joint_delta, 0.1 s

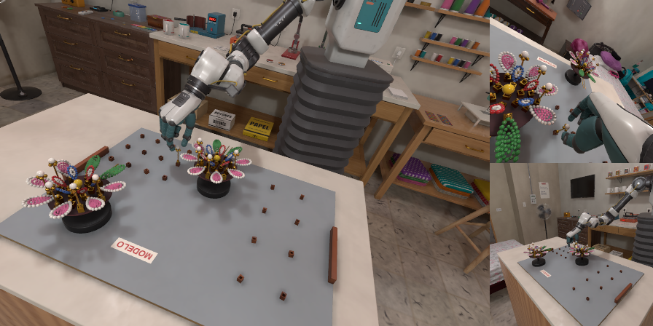R joints 5 39 92 14 -65 43, 464 -516 83, 4 -2 -100, 80 -60 5, 12, tips 15 28 125, 15 66 126, 7 44 74, -10 41 65, -21 39 60. Torso joints 459. Base. Camera 1015 -361 475, -80 5 -60, -7 98 16

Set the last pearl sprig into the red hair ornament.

R499495493495508499500t500501500i500499500m500500500r500500500l500500500 B500500500
